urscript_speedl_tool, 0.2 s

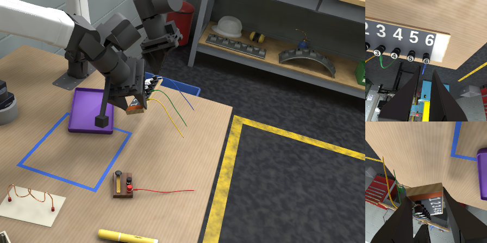R -24 534 728, 48 76 44, -87 45 17, 49. L 16 494 864, 49 86 -13, 23 1 97, 22. Camera 654, 11 60 79, 98 -18 0

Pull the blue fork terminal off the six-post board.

speedl(in_tool([0.000, 0.000, 0.000, 0.00, 0.00, 0.00]), a=5) # right
rq_move(121) # right
speedl(in_tool([-0.004, -0.007, 0.086, 0.08, -0.03, -0.01]), a=5) # left
rq_move(180) # left
